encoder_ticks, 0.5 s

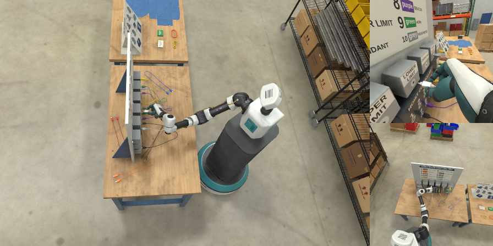R joints 40 21 74 -47 -91 113, 540 -564 287, 47 -55 -69, -55 -79 26, 4, tips 15 33 124, 16 57 125, 7 45 63, -10 43 56, -22 42 51. Torso joints 359. Base. Camera 1080 216 1968, -37 -29 -88, -77 62 12
2498,2291,2888,1512,1011,3333,4,15,33,124,16,57,125,7,45,63,-10,43,56,-22,42,51,359,0,0,2048

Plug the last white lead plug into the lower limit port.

2515,2287,2859,1503,1014,3344,0,16,45,119,18,43,120,7,45,62,-10,43,55,-22,42,51,359,0,0,2048
